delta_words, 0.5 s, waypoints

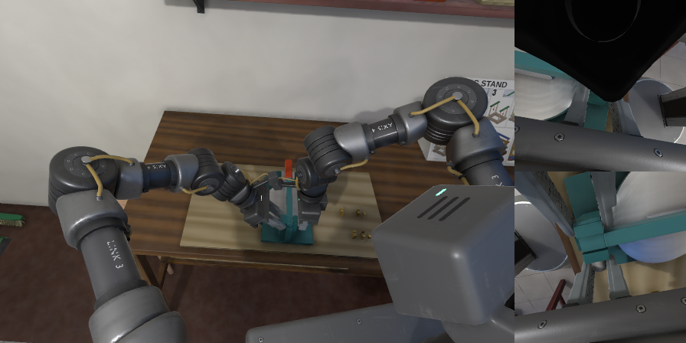R 156 717 471, 0 100 0, 5 0 100, 18. L 95 715 474, 70 71 -3, -5 0 -100, 28. Base. Camera 806, 3 74 67, 100 -4 0

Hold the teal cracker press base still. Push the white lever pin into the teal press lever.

R right 1 up 2 near 1 tipaway 0 open 13 L up 2 near 1 tipright 1 open 16 B500500500
